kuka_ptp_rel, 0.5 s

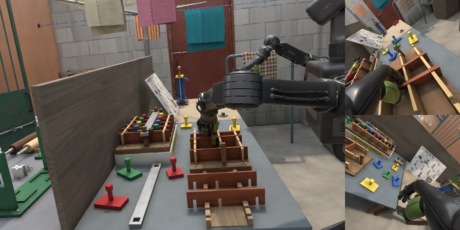R joints 98 109 -62 123 -82 85 -164, 302 -452 214, 0 0 -100, 100 0 0, 15, tips 15 32 124, 24 62 126, 6 62 126, -10 40 66, -22 39 60. L joints 102 28 -109 100 106 -36 -9, 455 -22 51, -2 -4 -100, -28 96 -4, 3, tips 15 -37 124, 25 -54 125, 6 -56 125, -10 -43 56, -22 -41 51. Torso joints 281. Base. Camera 304 1047 436, 27 -93 -24, -96 -26 -9

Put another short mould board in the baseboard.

R: GRIP(15.2)
L: PTP_REL {A1 -0.20, A2 -0.01, A3 -0.10, A4 -0.03, A5 -0.19, A6 0.17, A7 -0.01}
L: GRIP(7.9)
L: SET_thumb({thumb_x -1.9, thumb_y 16.3, thumb_z 4.2})
L: SET_index({index_x 2.5, index_y -10.4, index_z 2.7})
L: SET_middle({middle_x 0.6, middle_y -8.6, middle_z 3.0})
